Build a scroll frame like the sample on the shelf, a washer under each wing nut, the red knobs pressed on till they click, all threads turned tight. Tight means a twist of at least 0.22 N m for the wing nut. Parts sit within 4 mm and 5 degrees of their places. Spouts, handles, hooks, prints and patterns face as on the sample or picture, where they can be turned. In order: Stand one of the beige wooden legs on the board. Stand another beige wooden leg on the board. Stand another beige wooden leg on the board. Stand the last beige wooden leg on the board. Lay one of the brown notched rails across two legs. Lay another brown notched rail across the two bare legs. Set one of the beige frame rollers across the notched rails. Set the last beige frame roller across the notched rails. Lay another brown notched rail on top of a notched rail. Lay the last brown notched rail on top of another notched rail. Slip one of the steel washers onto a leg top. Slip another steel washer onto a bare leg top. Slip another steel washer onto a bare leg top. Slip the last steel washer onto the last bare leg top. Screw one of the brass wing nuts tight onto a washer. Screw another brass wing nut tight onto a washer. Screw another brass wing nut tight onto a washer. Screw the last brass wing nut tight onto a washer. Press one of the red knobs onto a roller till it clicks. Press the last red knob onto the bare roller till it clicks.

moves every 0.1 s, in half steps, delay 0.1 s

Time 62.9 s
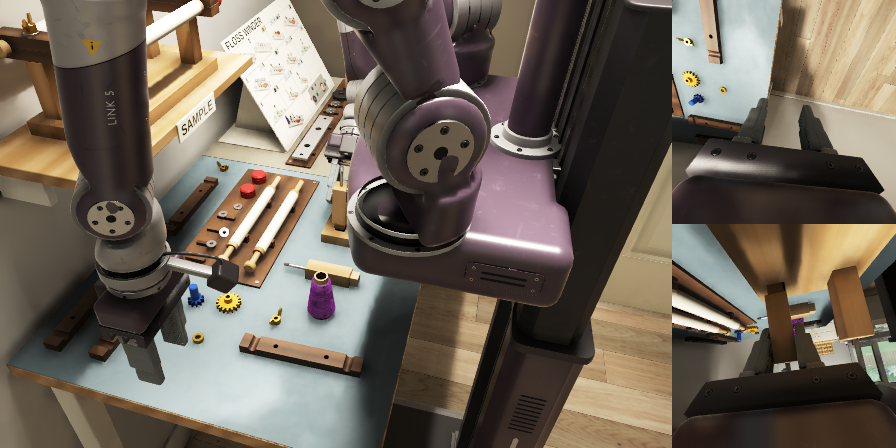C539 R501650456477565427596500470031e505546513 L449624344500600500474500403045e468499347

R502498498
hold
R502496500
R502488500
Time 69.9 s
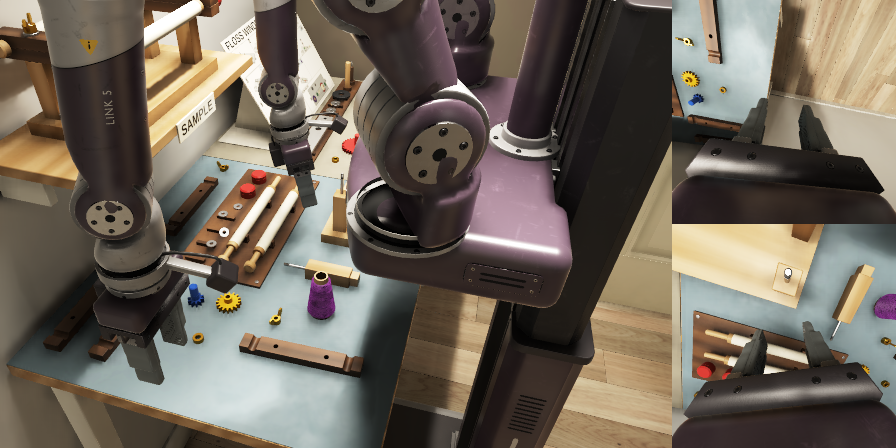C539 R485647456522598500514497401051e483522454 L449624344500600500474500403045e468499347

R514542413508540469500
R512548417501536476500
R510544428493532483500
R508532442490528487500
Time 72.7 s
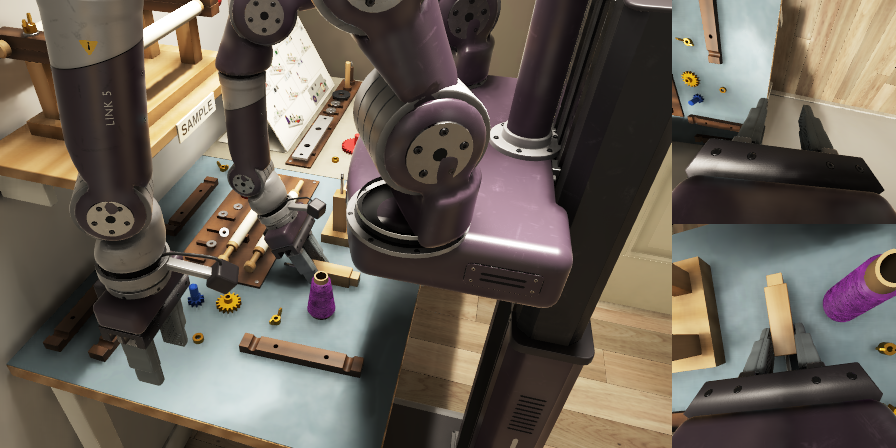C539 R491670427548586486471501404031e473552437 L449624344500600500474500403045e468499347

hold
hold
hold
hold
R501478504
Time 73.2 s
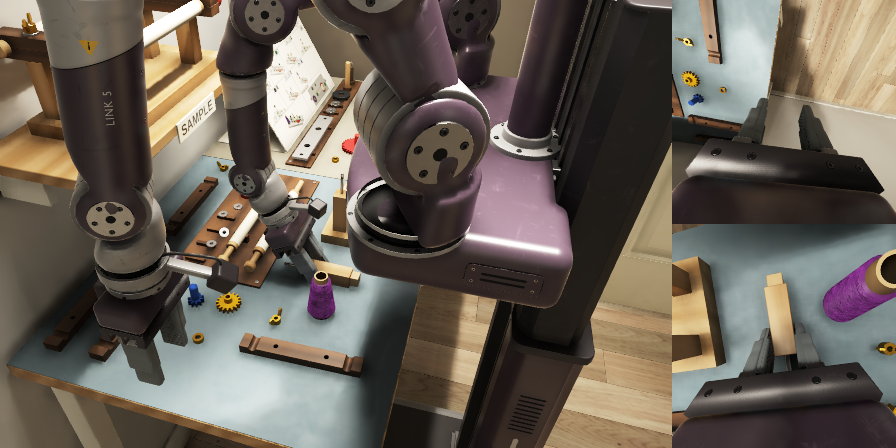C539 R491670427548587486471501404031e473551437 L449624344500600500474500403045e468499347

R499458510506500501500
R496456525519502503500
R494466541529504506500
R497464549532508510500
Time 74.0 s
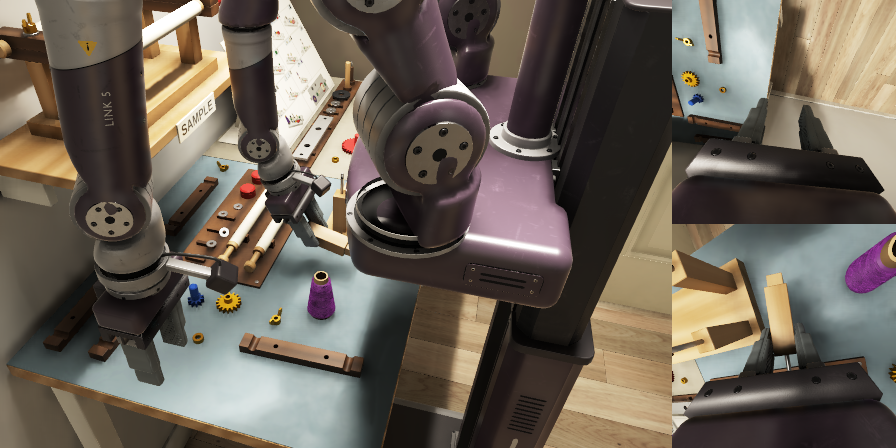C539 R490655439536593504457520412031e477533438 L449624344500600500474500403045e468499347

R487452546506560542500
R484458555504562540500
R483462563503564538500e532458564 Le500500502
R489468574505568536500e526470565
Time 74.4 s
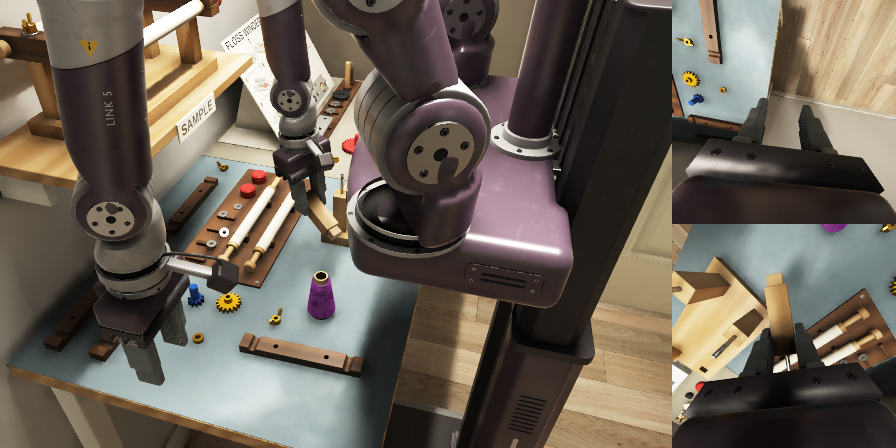C539 R487645450508600500421506440031e485518449 L449624344500600500474500403045e468499347

R495474590511572531500
R505482604516568526500
R516488611521564521500
R529496613527558516500
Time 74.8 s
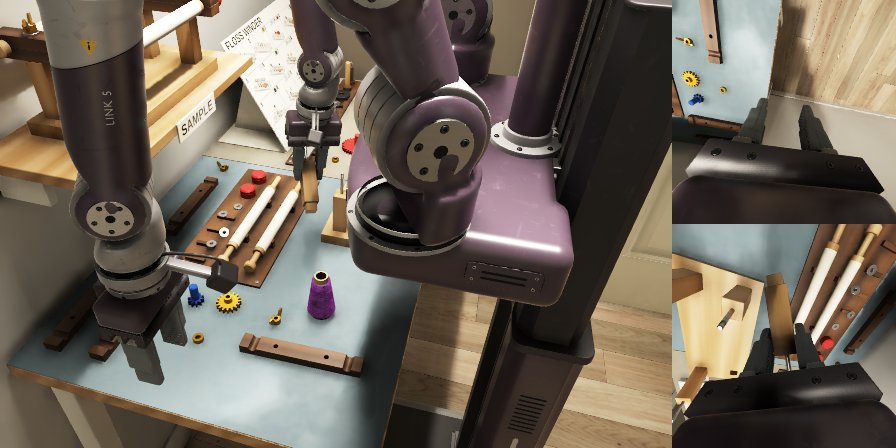C539 R485640468486599507402488485031e492513463 L449624344500600500474500403045e468499347

R540502611532554510500
R554508605536546501500
R563512598540540494500
R574518590542532486500
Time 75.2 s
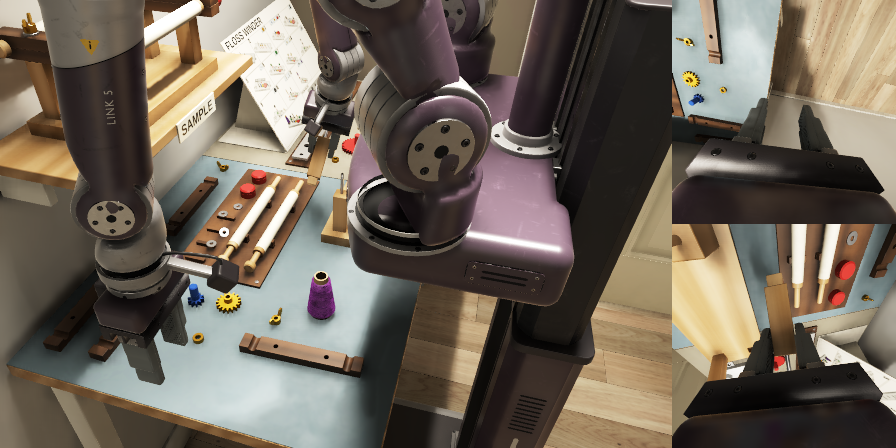C539 R493640490486593533404479519031e494517474 L449624344500600500474500403045e468499347

R580518581545526477500
R578518567546516471500
R571514554547508465500
R557508544545502463500
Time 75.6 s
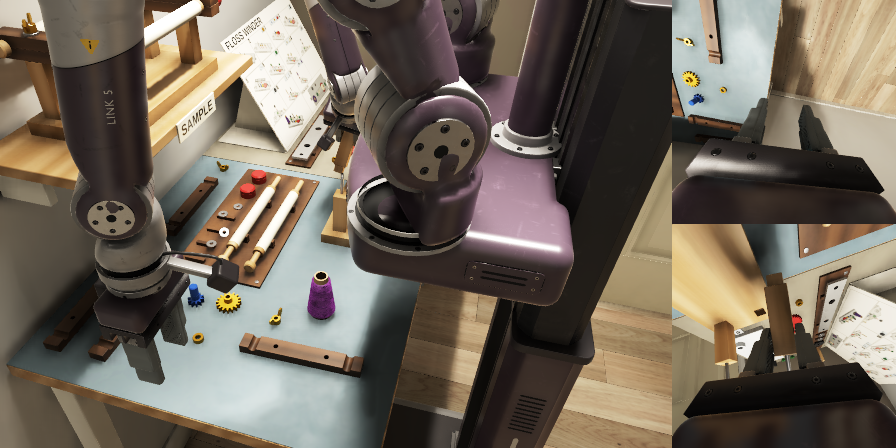C539 R509643508507579560406484531031e490531480 L449624344500600500474500403045e468499347

R544504536543498465500
R530506524532498473500
R520510515522500483500
R511508506511500490500
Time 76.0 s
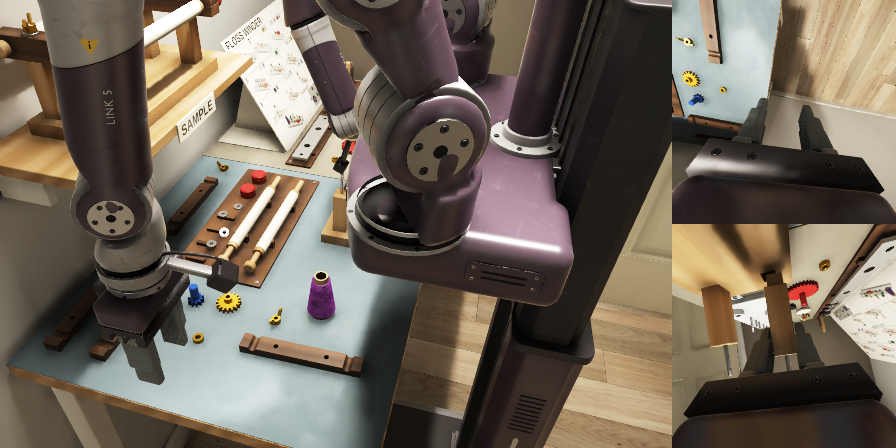C539 R518645516523555580404498529031e484548478 L449624344500600500474500403045e468499347

hold
hold
hold
hold
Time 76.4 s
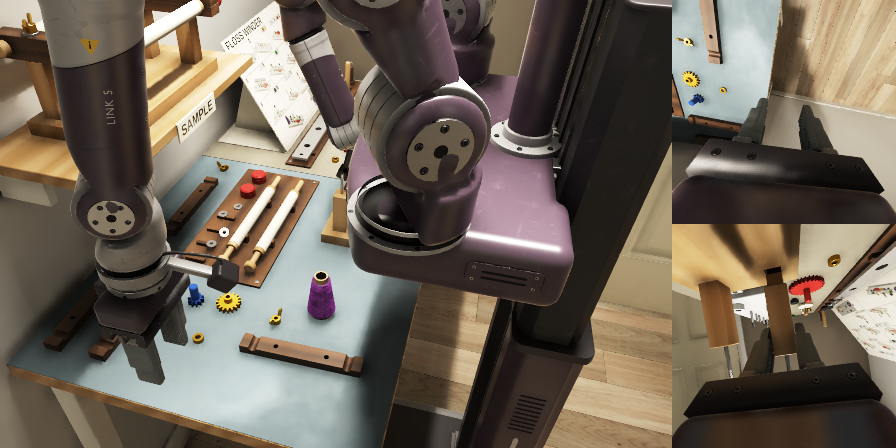C539 R519646516526550583404501529031e484552477 L449624344500600500474500403045e468499347

hold
hold
R500500500
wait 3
R504500499
R504504499
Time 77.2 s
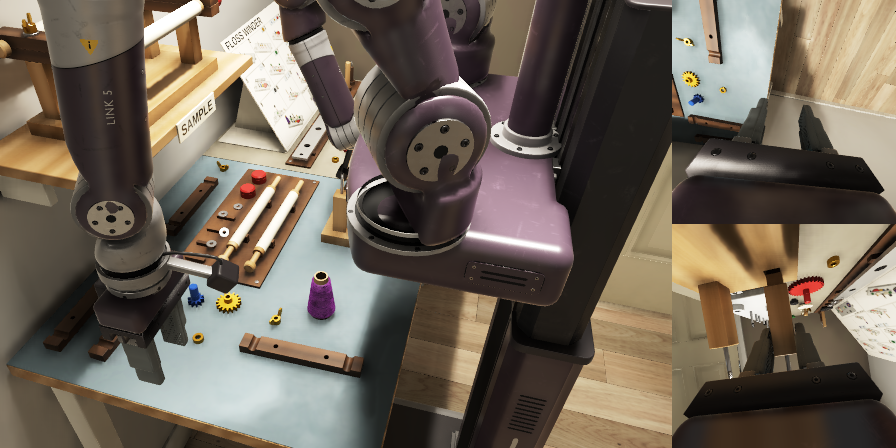C539 R519646516526550582404501529031e483552477 L449624344500600500474500403045e468499347

R502506500
R502508500
R502508500
R502508500
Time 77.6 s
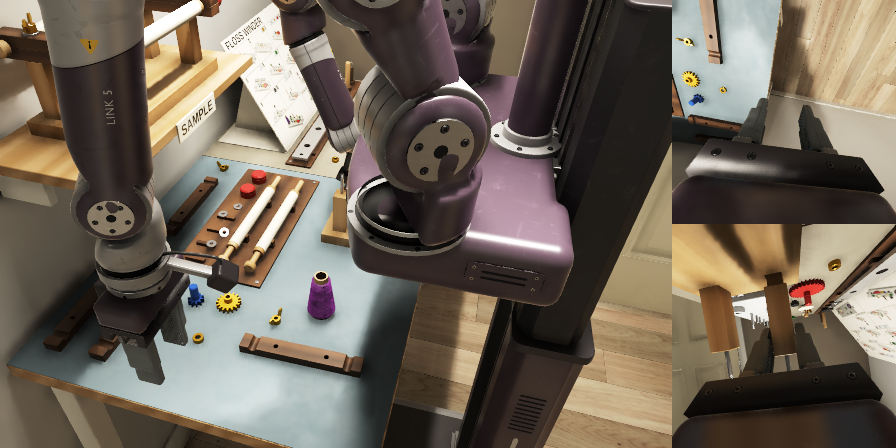C539 R519647516526550583404501529031e483554477 L449624344500600500474500403045e468499347

R502510500
R502500502
R503500504498500500500
hold
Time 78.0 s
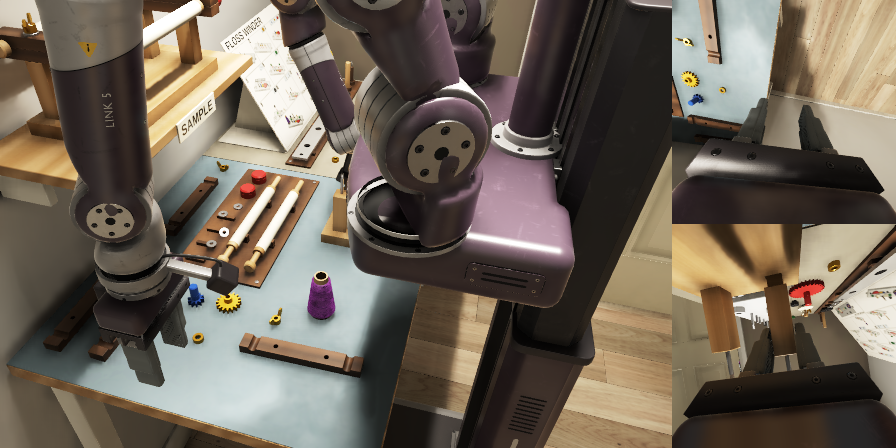C539 R519647516526550583404501529031e483554477 L449624344500600500474500403045e467499347

R502498500
hold
hold
R502502500
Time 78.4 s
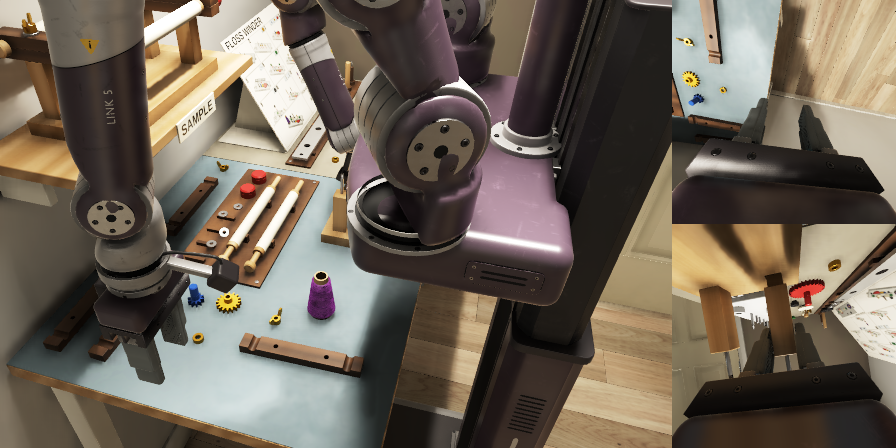C539 R519647516526550583404501529031e483554477 L449624344500600500474500403045e468499347

R502504500
hold
R502502500
hold
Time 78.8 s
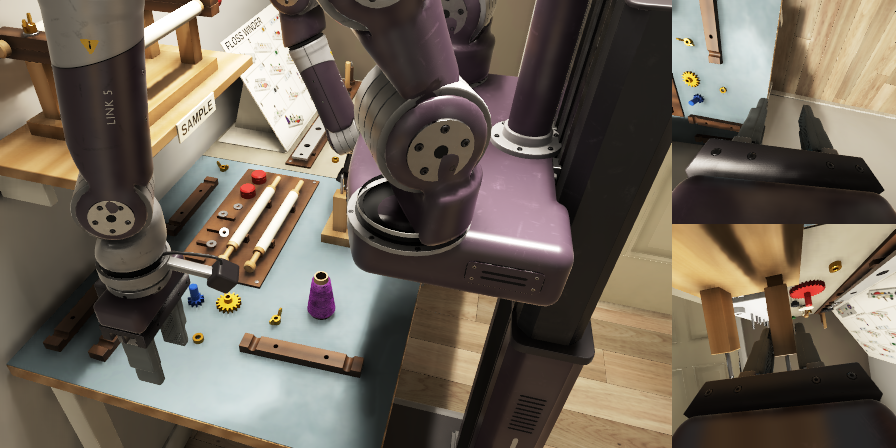C539 R519648516526550583404501529031e483554477 L449624344500600500474500403045e468499347

hold
hold
R502494500
R502488500
R502488498
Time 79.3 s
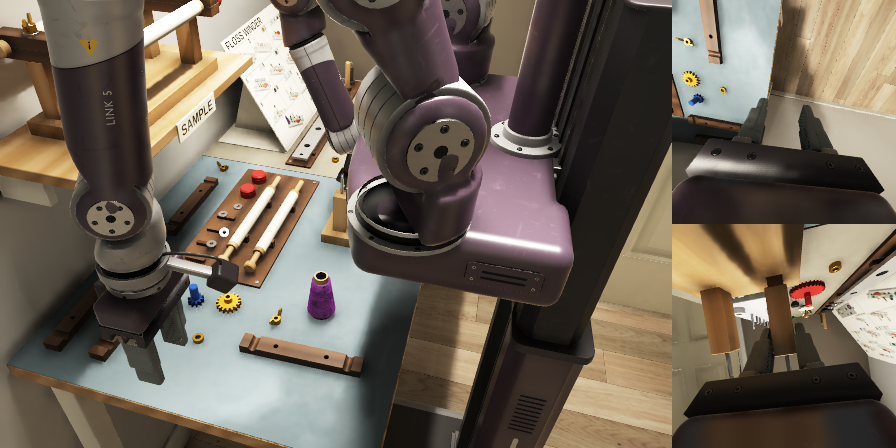C539 R519648516526550582404501529031e483554477 L449624344500600500474500403045e468499347

R501492496
hold
hold
hold
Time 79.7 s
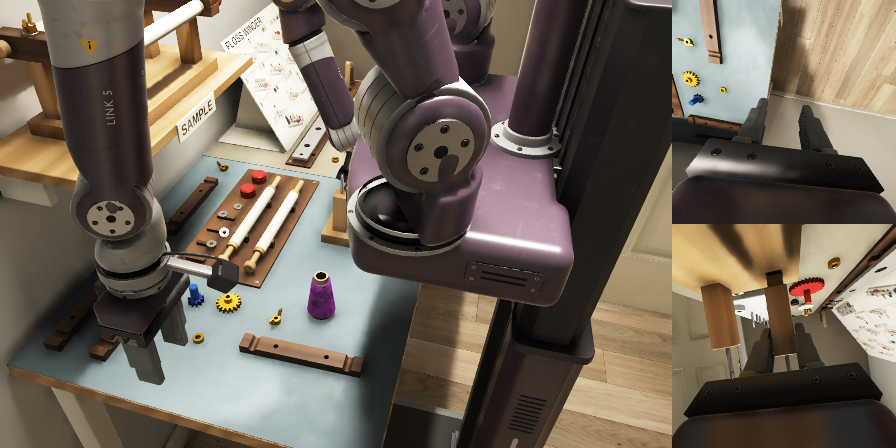C539 R519646516526550583404501529031e483553477 L449624344500600500474500403045e468499347

hold
R502500500
R502502500
R502506500
R502508500
R500508500
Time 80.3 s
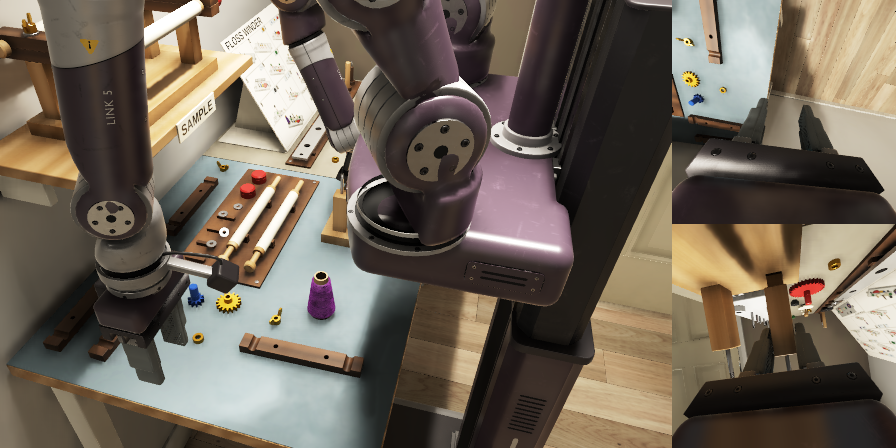C539 R519647516526550583404501529031e483554477 L449624344500600500474500403045e468499347

R500508500
R502508500500498500500
R502508500
hold
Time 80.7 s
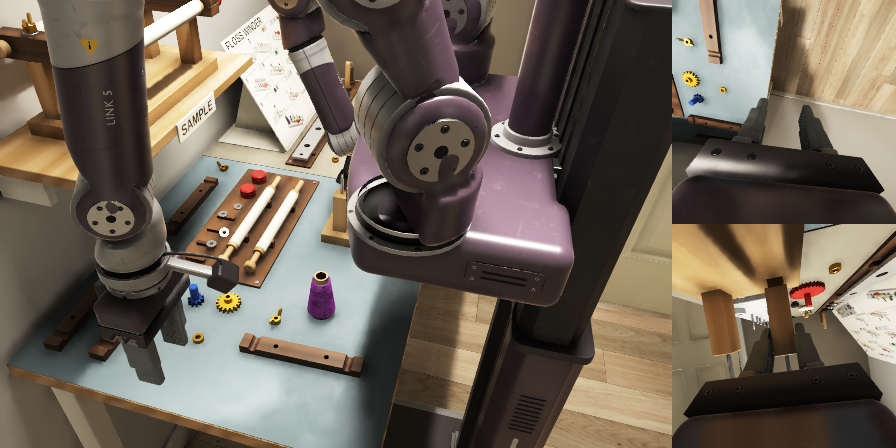C539 R519648516526549583404501529031e483555476 L449624344500600500474500403045e468499347

hold
hold
R502512502
R502518500
R502524500
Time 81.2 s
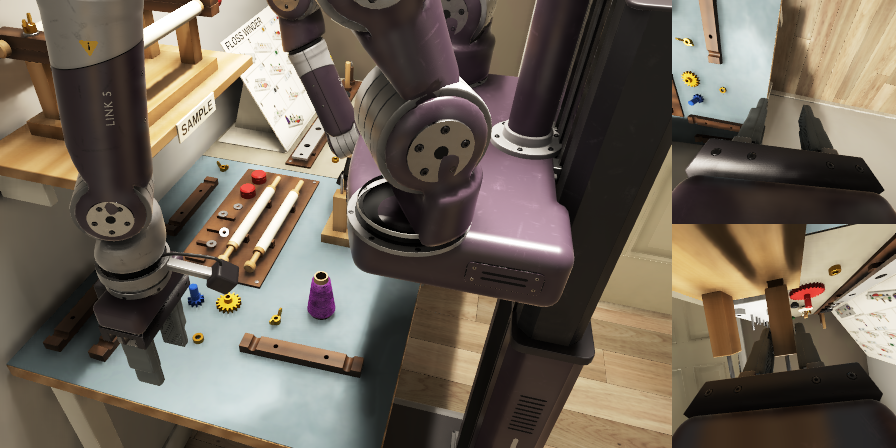C539 R519649516525549583404501529031e483556476 L449624344500600500474500403045e468499347

R503528504
R503524506
R503516506496500501490
R503504504496500501490
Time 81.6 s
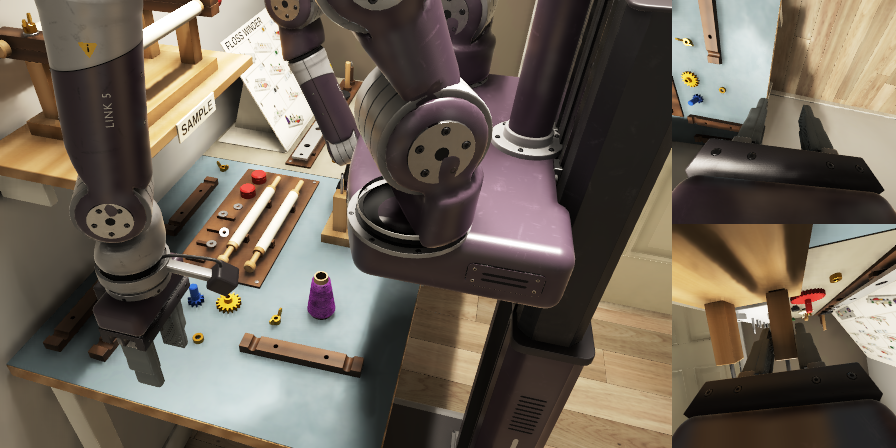C539 R519652515525549584404501529032e483560476 L449624343500600500474501403045e467499347

R503494504498500500511
R503492504
hold
hold
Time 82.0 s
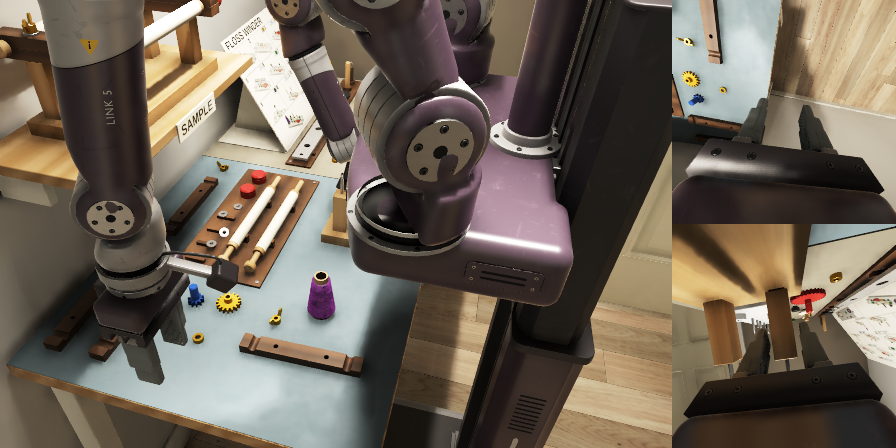C539 R519651516526550583404501529042e483558476 L449624344500600500474500403045e468499347

R501496496
R495488480
R491478463
R487470451
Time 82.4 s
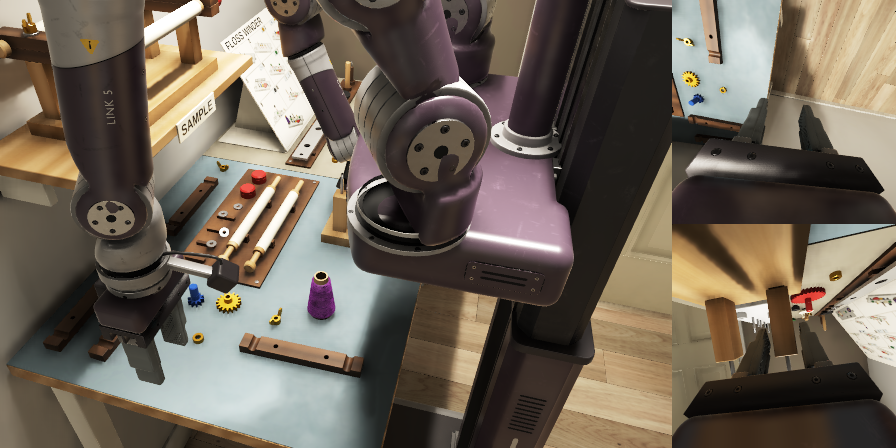C539 R519650514525550583404501529042e482557474 L449624344500600500474500403045e468499347

R487470451
R493480469
hold
hold
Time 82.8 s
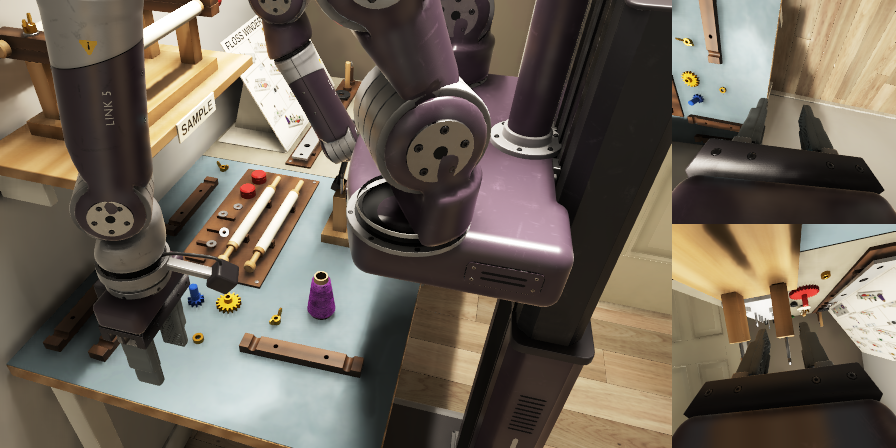C539 R516645505525550583404501528042e478552460 L449624344500600500474500403045e468499347

hold
hold
hold
R488492504487502508500 L490508512497514510500
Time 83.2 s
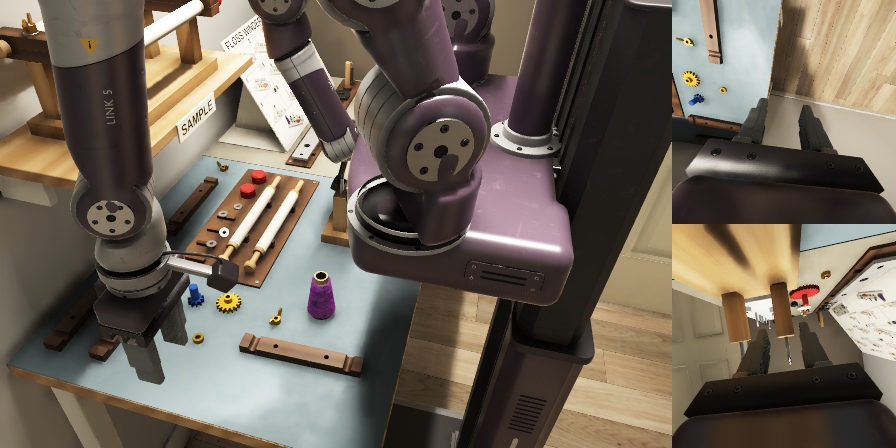C539 R516645505525550583404501529042e478552460 L449624344500600500474500403045e468499347

R477486507478504515500 L481514521496528517500
R483488507482504513500e497452537 L486510518496522513500e494508513
Re476490518 L497502508499510506500
Re465512511 Le500500502
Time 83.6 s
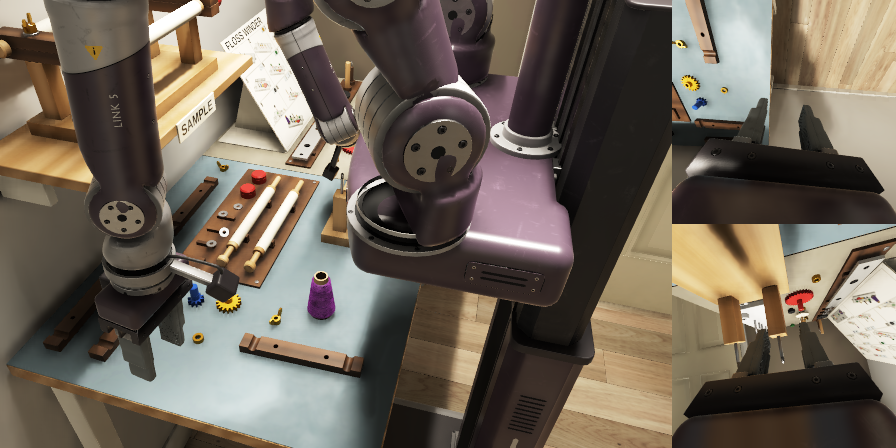C539 R513643506523560577405497531042e479543466 L446626347493600499462496408045e466501349

Re463516507 Le500500500
Re467516507 Le500500500
Re472516504
Re474516504
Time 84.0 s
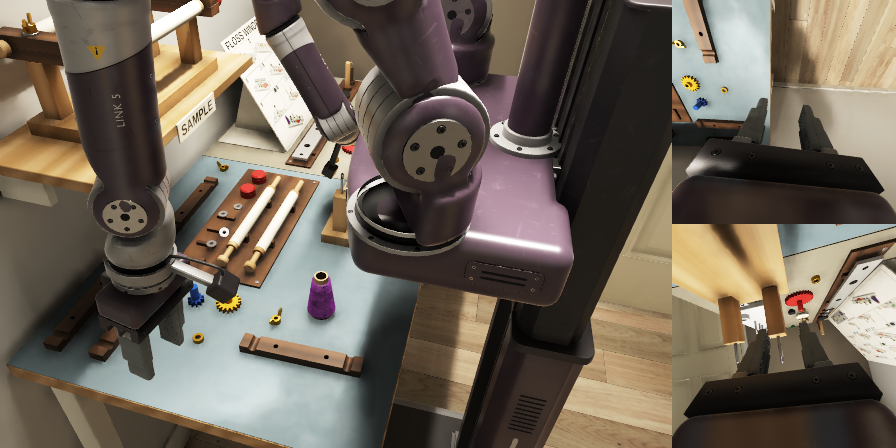C539 R513643506523560576405497531042e472546468 L446626347492600499461496408045e466501350

Re476514503
R495496497494498503500e471502512 L495504507499506504506e502500500
R476486489477492509500 L474516528496528517500
R461476479460486516500 L453528551492550529500
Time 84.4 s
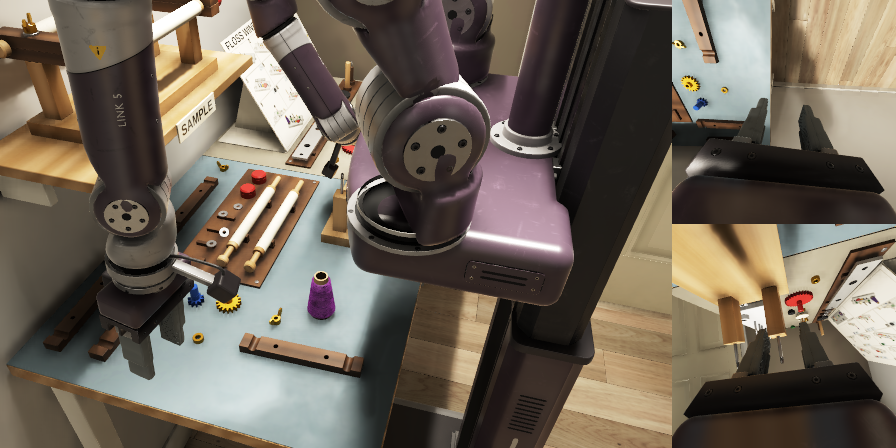C539 R512643506522561576405497530042e469546469 L446627347491600499460495409047e466501350

R456472472452480519500 L445534567493558533500
R459472466450474517500 L440536573499558533500
R460472463449468513500 L439540578508554529500
R463472467453460509500 L441540579518548526500
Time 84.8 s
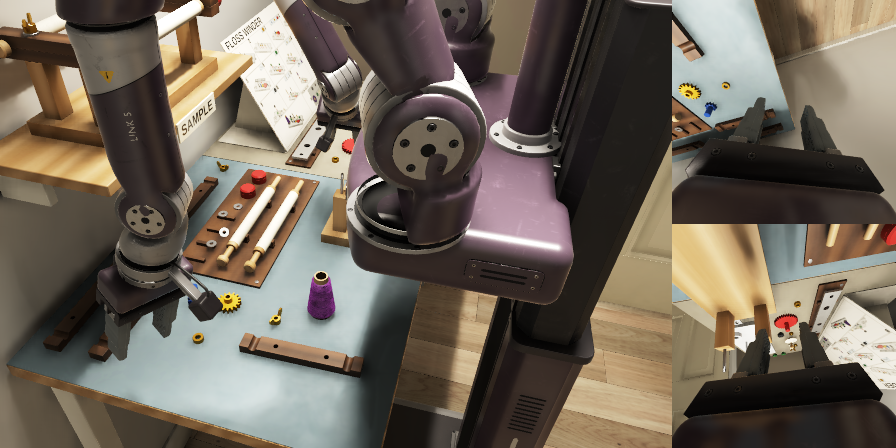C539 R503638500505584555402493519042e475526479 L434634360470595502431480430051e461510358

R468474474458448504500 L441540581529542522500
R475476483464436499500 L445536581539536519500
R481480495473426492500 L453534578544534514500
R486482504484418484500 L462530570544532510500
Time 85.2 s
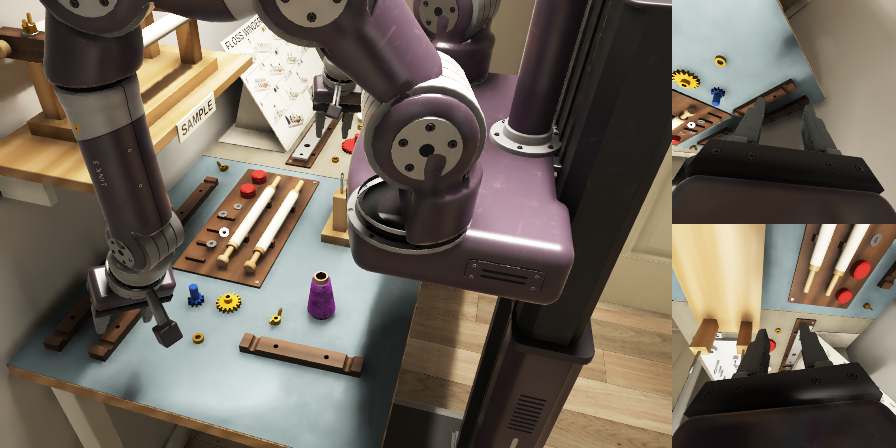C539 R496633495488596526401492485042e490510490 L422643376460587529416479450051e452523358

R489482508489414479500 L467528563543534506500
R491482507491416479500 L470526559541536502500
R489480506491416479500 L476526554536540499500
R488480504491424481500 L482522545528542498500
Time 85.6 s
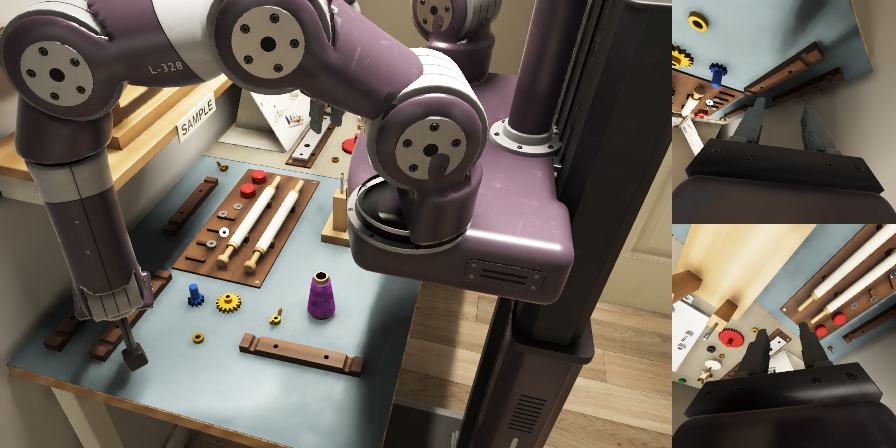C539 R493629496491599509426500432042e498503491 L414649391468572562407488466051e444539354

R490482501494448489500 L492516529516534498500
R492484501495470495500 L496512517506526499500
R496486503497478496500 L498510512502522500500
R499488504497478496500 L498508512502520500500
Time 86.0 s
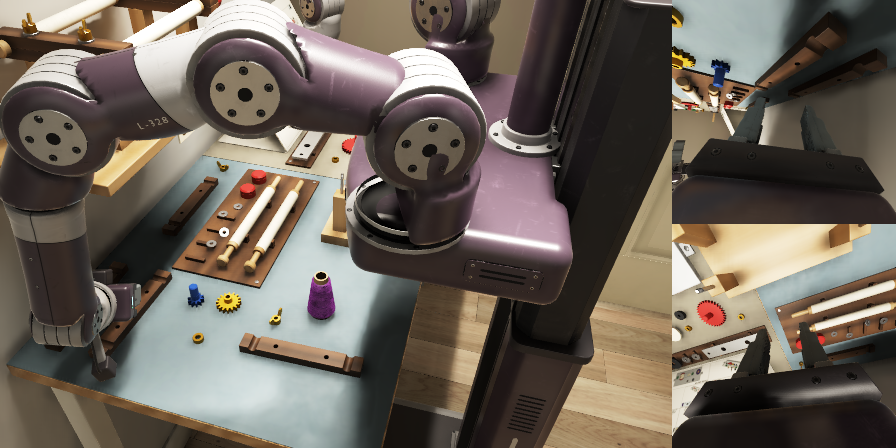C539 R491626497498600502459501409042e499499489 L411654398487563576401493489051e441551353

R497488505499480496500 L498508514502520498500
R496490503500486498500 L500516514495528497500
L502522516489540495500
L504524512485542496500
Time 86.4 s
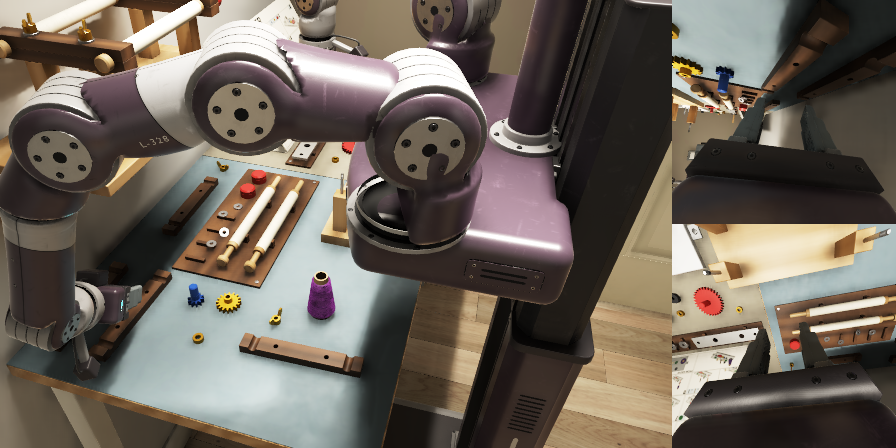C539 R490623498500600501473501404042e500498488 L411656401501563577400494506051e440557355

L505520505483534496500
L504512501488520498500
hold
hold
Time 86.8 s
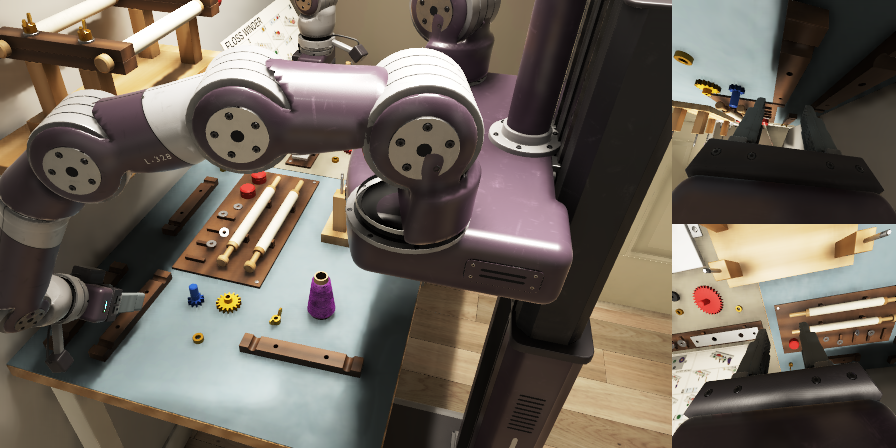C539 R490623498500600500473501404042e500498488 L411661403521570568405499531051e439563360

hold
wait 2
L502496502
hold
hold
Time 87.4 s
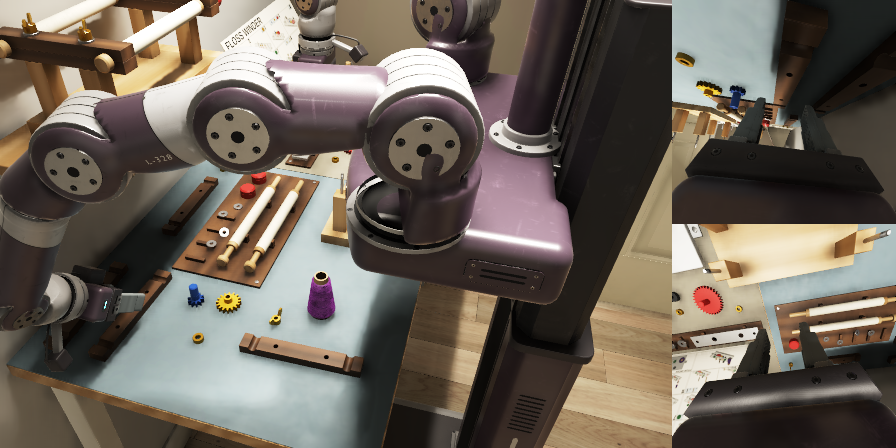C539 R490623498500600500473501404042e500498488 L411661403521571567405499531051e439563361

hold
L507520505
L512538512
L510544515
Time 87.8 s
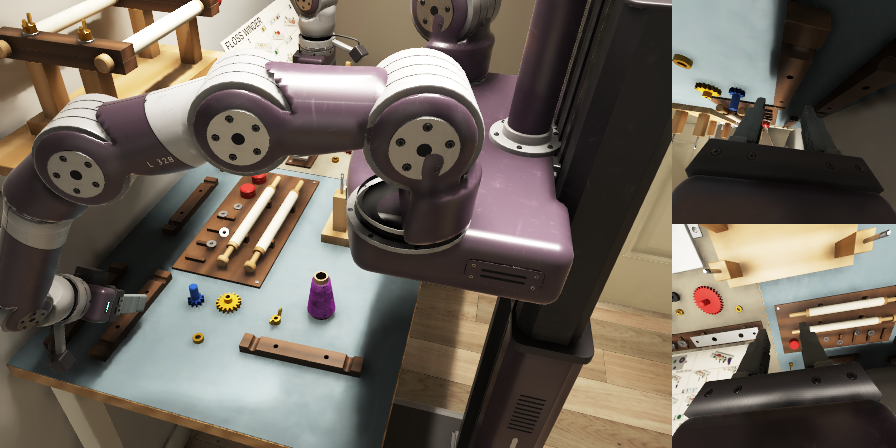C539 R490623498500600501473501404042e500498488 L412663404521571567405499531051e439564361

L506534513
L505520507
hold
hold
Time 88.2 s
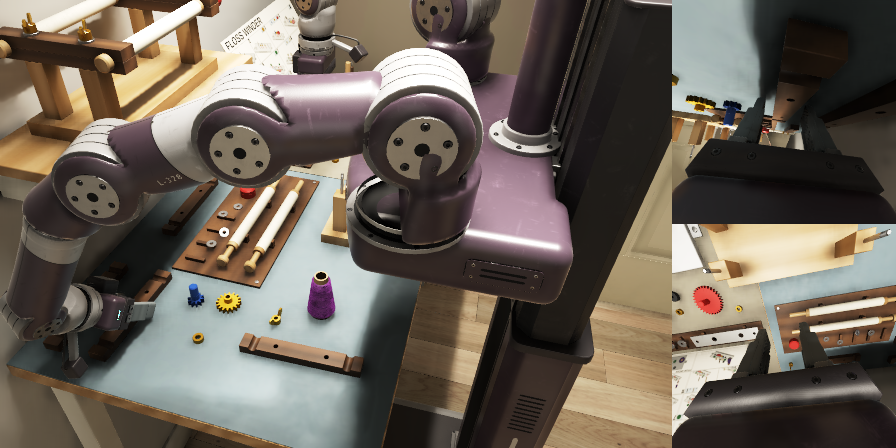C539 R490623498500600500473501404042e500498488 L413670406521571568405499531051e441572363

hold
hold
L502498498500500500460
L502498498500500500460
L502498500500500500463
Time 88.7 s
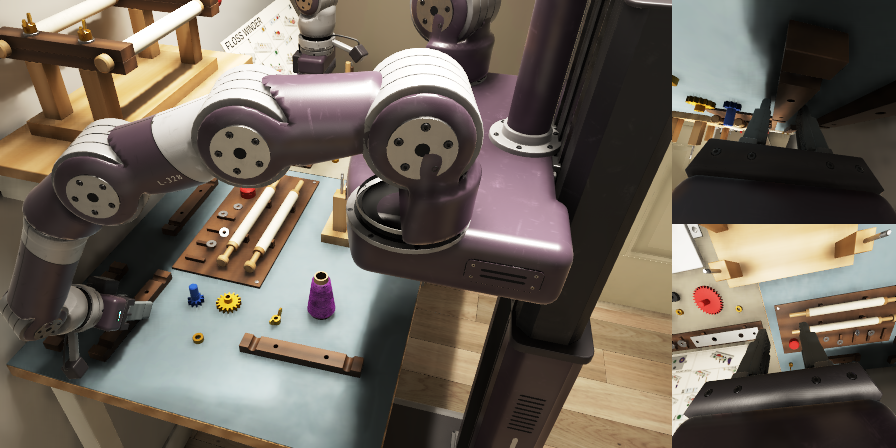C539 R490623498500600500473501404042e500498488 L413670406521571567405499531027e441572363

hold
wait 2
L508472499500500498500
L518444495499500496500
L545428489500502488500
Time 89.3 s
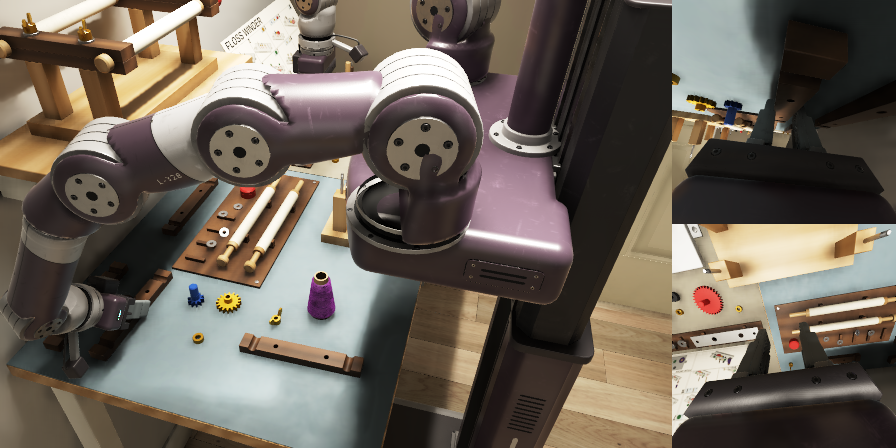C539 R490623498500600501473501404042e500498488 L413668406521571568405499531027e440570363

L574428481499506480500
L588426477499508478500
L590424477501508480500
L592424479501510480500
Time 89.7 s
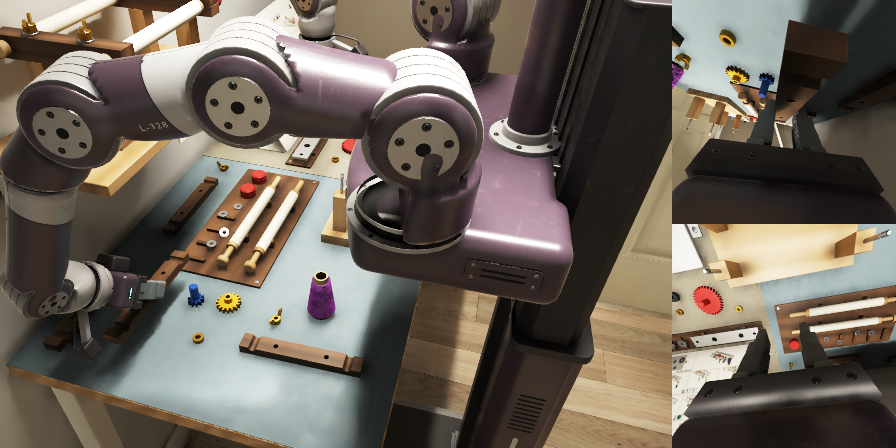C539 R490623498500600500473501404042e500498488 L426654403530569566406510533027e439552362

L594426478501514482500
L596428482504516483500
L597430486504520485500
L600432492504524487500
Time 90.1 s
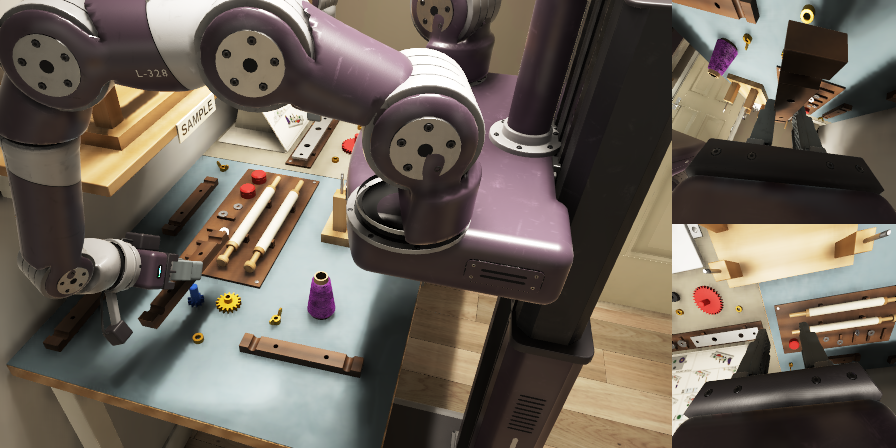C539 R490623498500600500473501404042e500498488 L444639399543564564411520540027e442536360

L603434499505530489500
L602438507505534491500
L597446512505538493500
L587454518505540495500
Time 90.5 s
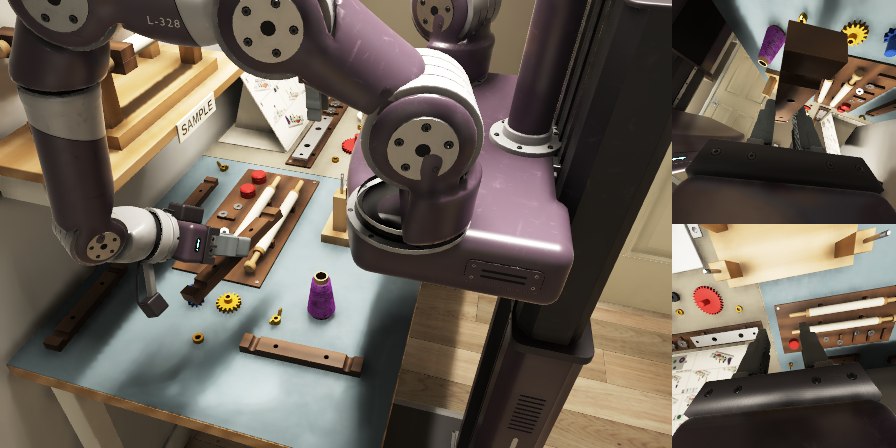C539 R490623498500600501473501404042e500498488 L465626398559559555421525557027e447524364

L578462521505540495500
L570468520506540497500
L562474521506540501500
L554478523507540503500
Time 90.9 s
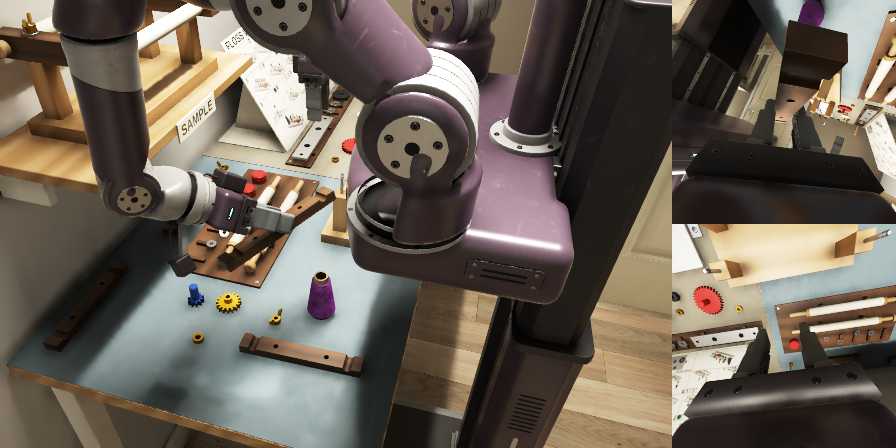C539 R490623498500600500473501404042e500498488 L481618403573556538441524577027e452518375

L548482525505538505500
L542486526505538505500
L539490529507538507500
L535496531509536507500
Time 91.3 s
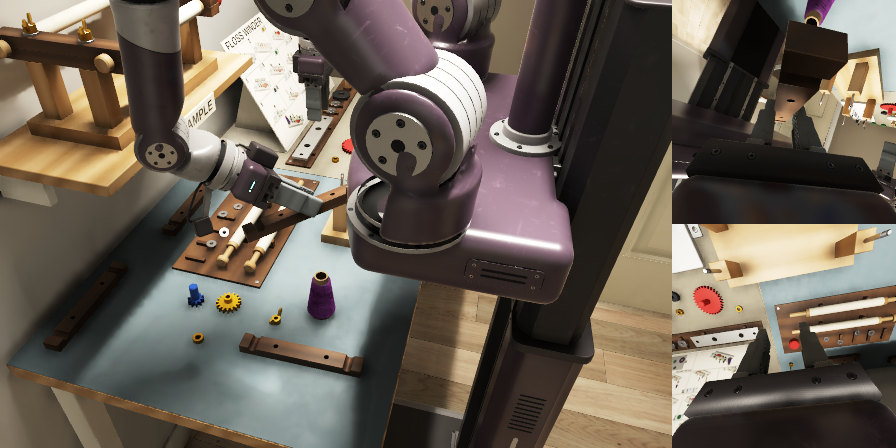C539 R490623498500600500473501404042e500498488 L491615408579558518465520592027e459514389

L531498534509536507500
L526502539509536509500
L523508545512534510500
L522518555514534510500
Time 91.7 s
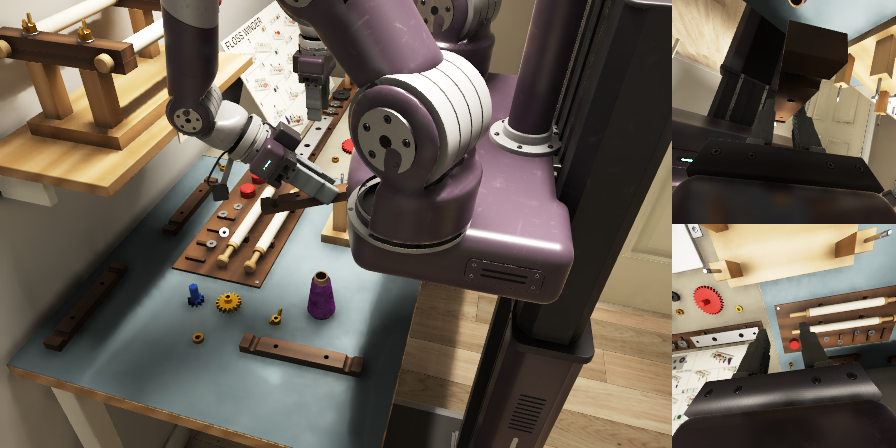C539 R490623498500600500473501404042e500498488 L498614416579562500490513599027e468513401

L517528562514534510500
L514540571514532510500
L515550573513528508500
L517552560511522506500
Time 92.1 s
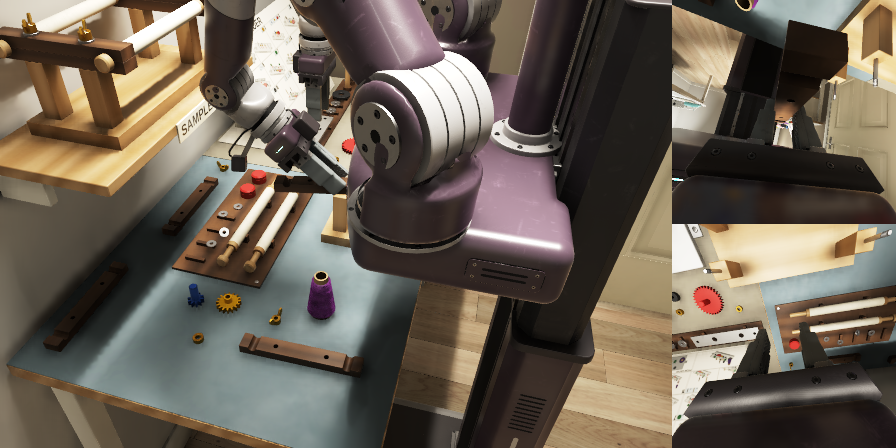C539 R490623498500600500473501404042e500498488 L502620429572568486515504599027e476518413

L516544542509516505500
L511524521
L503508506502502502500
hold
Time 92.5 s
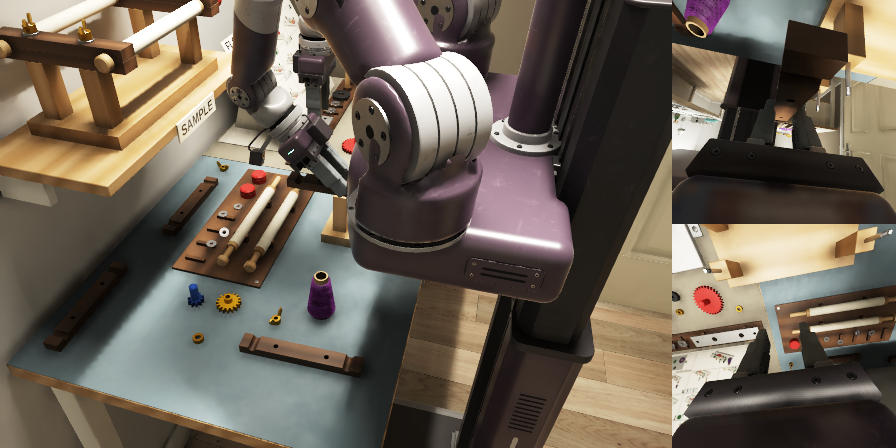C539 R490623498500600500473500404042e500498488 L505629439568571481528500596027e481526422

hold
hold
hold
hold
L501500496
